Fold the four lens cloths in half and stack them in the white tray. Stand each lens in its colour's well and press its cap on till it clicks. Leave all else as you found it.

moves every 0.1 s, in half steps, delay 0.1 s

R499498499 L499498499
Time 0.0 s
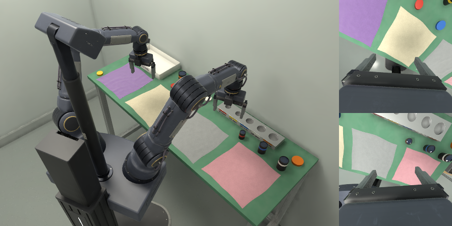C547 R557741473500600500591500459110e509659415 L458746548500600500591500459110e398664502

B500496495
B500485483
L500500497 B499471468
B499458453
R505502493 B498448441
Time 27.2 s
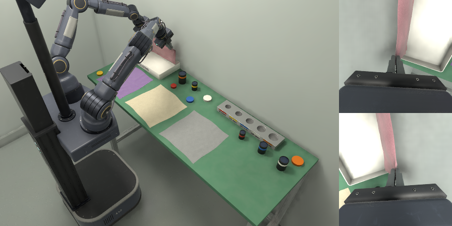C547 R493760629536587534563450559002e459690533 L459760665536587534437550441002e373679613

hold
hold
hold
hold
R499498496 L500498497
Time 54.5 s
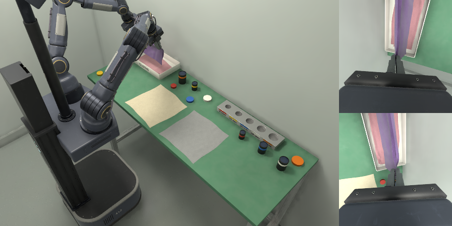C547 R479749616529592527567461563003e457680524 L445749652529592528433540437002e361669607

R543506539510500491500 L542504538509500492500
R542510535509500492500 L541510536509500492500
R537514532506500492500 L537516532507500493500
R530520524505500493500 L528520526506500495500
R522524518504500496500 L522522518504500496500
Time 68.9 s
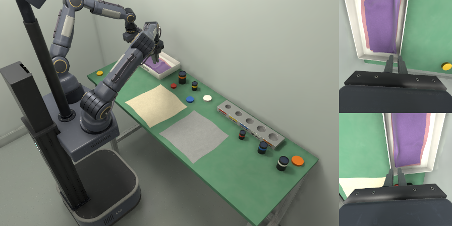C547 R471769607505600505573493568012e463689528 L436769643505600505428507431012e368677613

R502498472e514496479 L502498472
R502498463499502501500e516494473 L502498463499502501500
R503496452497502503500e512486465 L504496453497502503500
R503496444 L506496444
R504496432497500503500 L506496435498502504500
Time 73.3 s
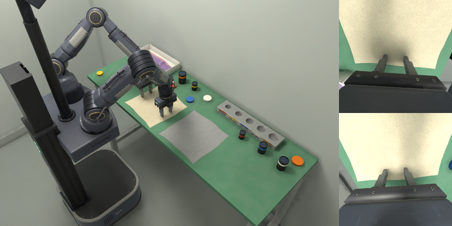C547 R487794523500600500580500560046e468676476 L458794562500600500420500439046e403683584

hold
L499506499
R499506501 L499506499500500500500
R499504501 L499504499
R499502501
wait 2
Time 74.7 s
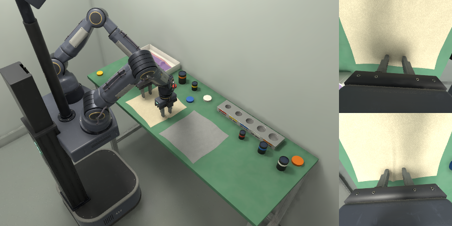C547 R487794523500600500580500560036e468676476 L458794561500600500420500439037e404684584

hold
R496502498500500500490 L496504501
hold
R497504500500500500503
hold
R497504500500500500494 L497504500500500500492
hold
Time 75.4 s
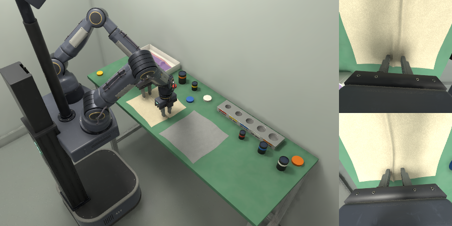C547 R487794523500600500580500560029e468676476 L458794561500600500420500439030e404684584

R497502500
R496502498500500500490
R496504498
R497504500500500500503
R497504500500500500494 L496504501500500500493
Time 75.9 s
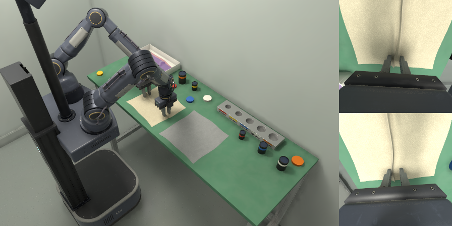C547 R487794523500600500580500560022e468676476 L458794561500600500420500439023e404684584

hold
R496502498500500500490
R496504498500500500490
R497504500500500500491
R497502500500500500503
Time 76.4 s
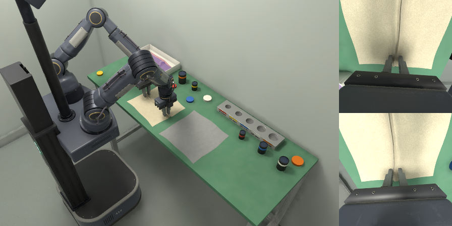C547 R487794523500600500580500560015e468676476 L458794561500600500420500439017e403684584

R497502500500500500495 L496504501500500500492
R497504500
R497504500500500500495
hold
hold
hold
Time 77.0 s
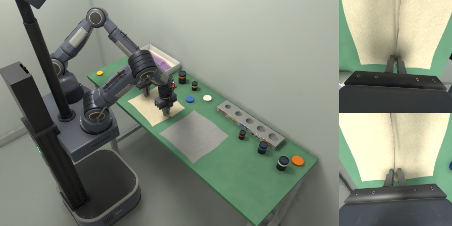C547 R487794523500600500580500561011e468676476 L458794561500600500420500439009e403684584

R497502500500500500494 L499504501501500501495
R497502500500500500494
R499504501500500500494
hold
hold
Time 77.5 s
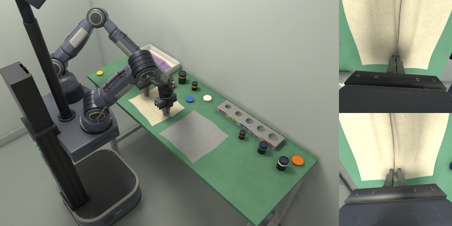C547 R487794523500600500580500561008e468676476 L458794561500600501420500439002e404684584

hold
hold
hold
hold
hold
hold
R497502500
hold
hold
R497504500
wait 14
R497502500
hold
R497504500
hold
hold
hold
hold
hold
hold
hold
hold
hold
hold
R497502500
hold
R497504500
hold
hold
hold
hold
hold
hold
hold
hold
hold
R497498500 L497500500
R497494500 L497494500
R497486497 L497488500
R497480497 L496480501
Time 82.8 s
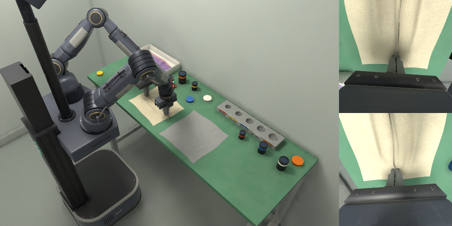C547 R487793523500600500580500561003e467675475 L458793561500600500420500439002e403683584

R497474500 L496474501
R499470501 L496470501
R499464499 L499466501
R499460499 L499460501499502499500
R497456500500502500500 L497456500
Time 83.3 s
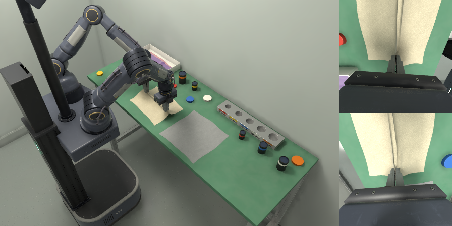C547 R487786523500600500580500561003e463672473 L458786561500600500420500440002e400680585

R497452500 L496452501
R499448499 L497448500
R500442500 L497444500
R497440503 L494442503
R494442505 L493442507500498500500
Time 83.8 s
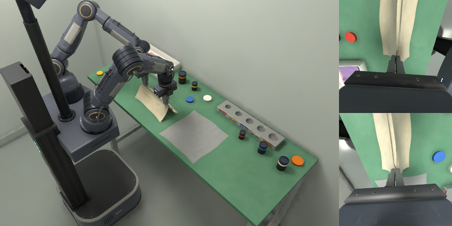C547 R487772523500600500580500560003e455667470 L458772561501600500420500440002e394675585

R491448514500498500500 L488448514
R488452519501498499500 L485452519501498499500
R483456529500496497500 L479456527501496499500
R478458536502496496500 L473458533503496497500
R477462540503496497500 L470462538503496497500
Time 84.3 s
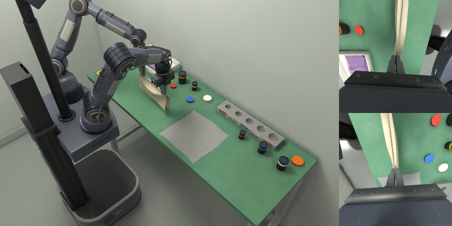C547 R484759529501600501579499562003e448663468 L454759566502600500421502438002e386669587

R475462541501496499500 L470464538503496497500
R478464544501496499500 L469464541501496499500
R478468544502496496500 L469466541501496499500
R478472547502496496500 L472470544503496497500
R478478547503498497500 L473480545504496496500
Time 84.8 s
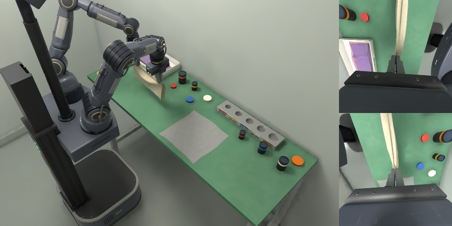C547 R478749542504600503576495565003e448662472 L446749578505600503424505435002e371663590

R479486551503498497500 L476488551
R480492556503498495500 L477492555503498497500
R481496557503498495500 L477496555504498496500
R483498556504498496500 L477496555504498496500
R481498557504498496500 L479496557504498496500
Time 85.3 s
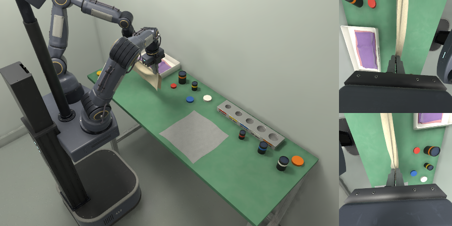C547 R473747555507600506575491566003e452664478 L442747591508600506426509434002e364662592

R483498559504498496500 L479496557504498496500
R483498559504498496500e522516542 L479498557504498496500
R484498557503498495500e520516544 L479496557
R483498556503500495500 L479496557504498499500
R483498556504500496500 L480496558504498496500
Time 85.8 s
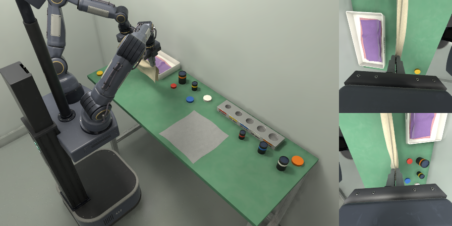C547 R469746572510599510573486567003e457667491 L436746608511599509427514433002e356661595

R487498557504498496500 L484498557506498495500
R493498558506498495500 L490498558506498495500
R501500558506500492500 L498498558507498493500
R508500557508500490500 L504498558509500492500
R514500560508500490500 L510498559509500492500
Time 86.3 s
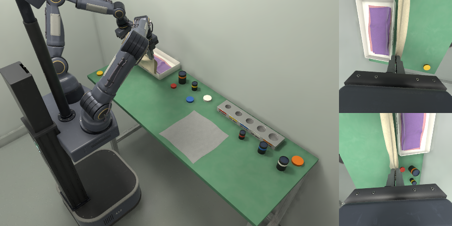C547 R467746586515598514572480567003e459670501 L435746622516598514429521433002e354662597

R515500559510500491500 L514498560509500492500
R518500556510500491500 L515500559510500491500
R518500556509500489500 L515500556510500491500
R520500558509500489500 L515498556510500491500
R520500558509500489500 L517498558509500492500
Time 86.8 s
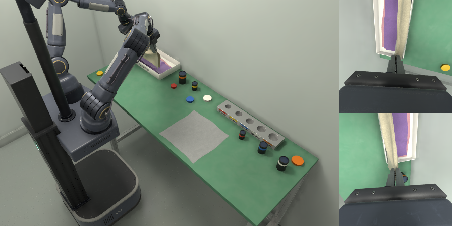C547 R471746603522595522569469565003e459674512 L439746638524595521431532435002e355664601

R525502555509500489500 L521500554508500490500
R528504553509500492500 L524504551508498490500
R534506544509500492500 L532506544509500492500
R540510542508500490500 L539508543509500492500
R542510540508500490500e510532532 L540510542509500492500
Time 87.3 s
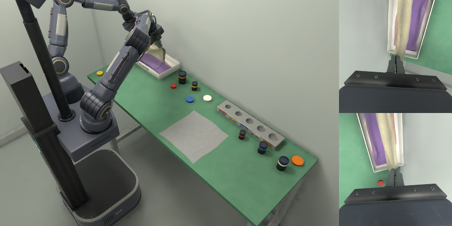C547 R480748618530591529566458562003e459681524 L447748653531591528434542438002e361669606

R542512538507500493500 L540512539507500493500
R541514533506500495500 L538514533506500495500
R535516527506500495500 L533514527506500495500
R527518521506500495500 L524516521506500495500
R522518515 L519518518
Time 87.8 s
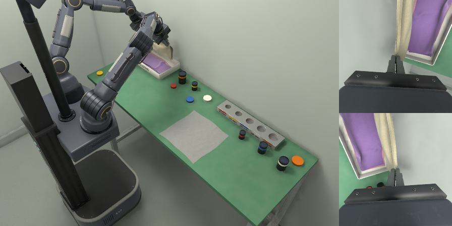C547 R489752627534588533564452560003e461687529 L456752662536588533436548440002e368674610

R514520509502500496500 L512520511
R510522508 L510520508501500499500
R505520503 L504520504
R503516500 L501518501
R501514499 L501514499
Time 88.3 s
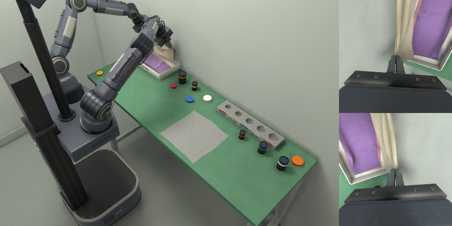C547 R492758629536587534563450559003e461691532 L459758664537587533436550441002e372678612

R501510499 L500510500
R500506497
hold
hold
hold
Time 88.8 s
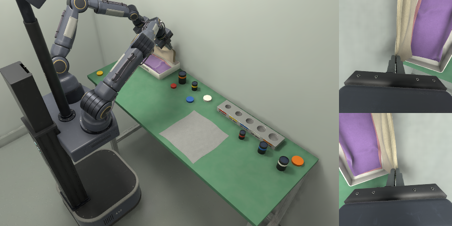C547 R493759629536587534563450559003e462692533 L460760665537587533436550441002e373679613

hold
hold
hold
hold
R500498497
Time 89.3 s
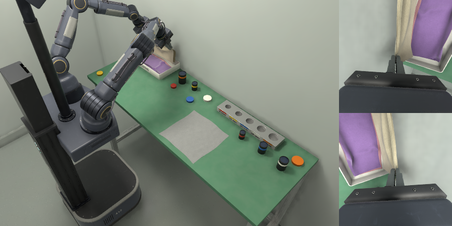C547 R493759629536587534563450559003e462692533 L460759665537587533436550441002e373679613

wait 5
R500500497501502499500 L500500497503498497500
R500502497503502497500 L500504497504498496500
R501506499506500495500 L503506497506500495500
R503508500508500490500 L503508497507500493500
R503510500508502490500 L504508499509498492500
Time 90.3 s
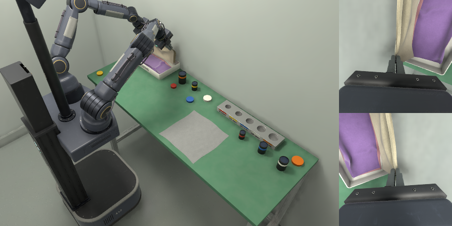C547 R493761630539585537562447558003e462691532 L460761665539584536438554442002e373678612

R503508500509502492500 L503506500509498492500
R503504500509500492500 L504504502509500492500
R503504500508500490500 L504504502508502490500
R503504503508500490500 L504504502508502490500
R503504503509500492500 L503504503509500492500
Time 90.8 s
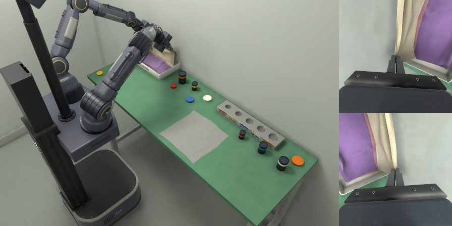C547 R494763631546577543557437552002e460689532 L462763666547577543444563447002e375676609

R503502500506500495500 L503502500507500493500
R501500499504500496500 L501500499
L500498500503500497500
hold
hold
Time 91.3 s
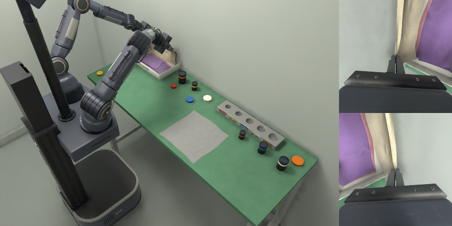C547 R495764631549575546555433550002e459688532 L462764666549574546446567449002e377676607

hold
hold
hold
hold
R500500494 L499498496
hold
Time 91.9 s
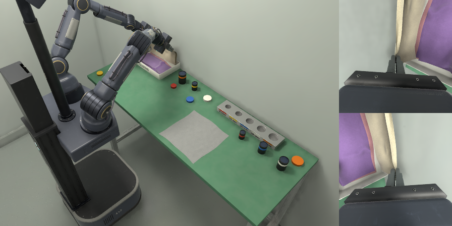C547 R495764631549575546555433550002e459688532 L462764666549574546446567450002e377676607

R500498497 L500498497
hold
hold
hold
hold
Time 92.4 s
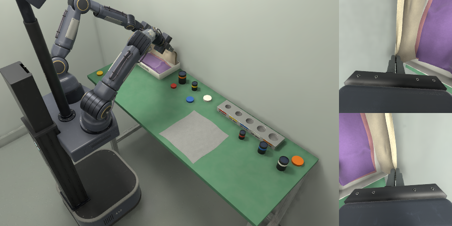C547 R495764631549575546555433550002e459688532 L462764666549574546446567450002e377676607

hold
R497500497 L497500497
R496502496 L496502496499500501500
R495504494499500499500 L493506495
R495508494 L493508495499500501500
R490510492499500501500 L490510492500500503500
R489512491497500503500 L489510491498500504500
